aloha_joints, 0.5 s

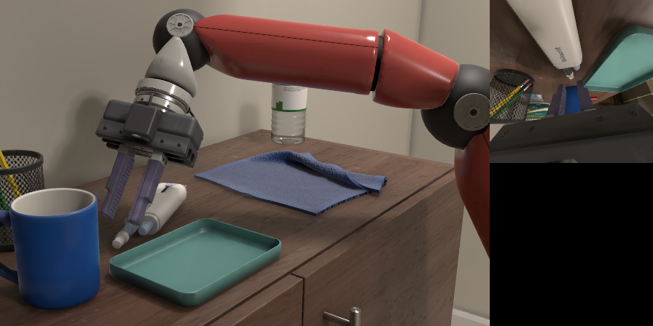R joints -19 20 12 65 32 83 -85, 483 365 46, -12 60 -79, -92 -36 -14, 22. Torso joints 174. Camera -38 821 306, 58 -76 -29, -79 -61 1
[-0.333, 0.348, 0.212, 1.133, 0.550, 1.446, -1.479, 0.20, 0.174]

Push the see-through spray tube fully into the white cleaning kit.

[-0.450, 0.148, 0.131, 1.376, 0.384, 1.056, -0.953, 0.44, 0.174]
